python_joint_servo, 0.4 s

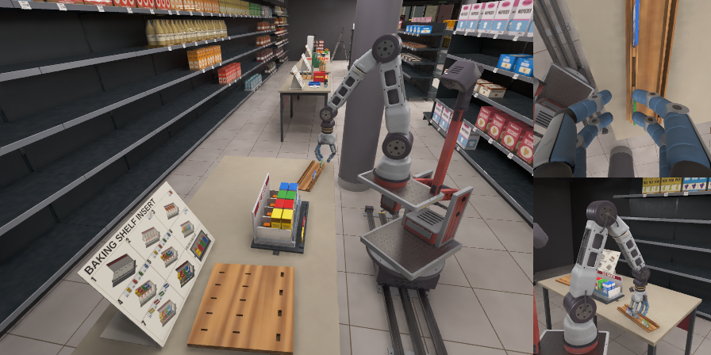R joints 58 10 139 2 31 -6, 482 -291 86, 1 1 -100, 60 -80 0, 28, tips 18 -22 147, 18 22 147, -18 22 147, -18 -22 146. Torso joints 368. Base. Camera 1408 766 747, -41 -77 -49, -87 48 -4
arm.servo_j([1.014, 0.181, 2.418, 0.029, 0.541, -0.105])
arm.gripper.move(0.028)
arm.move_thumb(0.018, -0.022, 0.147)
arm.move_index(0.018, 0.022, 0.147)
arm.move_middle(-0.018, 0.022, 0.147)
arm.move_ring(-0.018, -0.022, 0.146)
torso.move(0.368)
base.move(0.000, 0.000, 0.000)

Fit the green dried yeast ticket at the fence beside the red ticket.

arm.servo_j([1.082, 0.250, 2.355, 0.008, 0.533, -0.158])
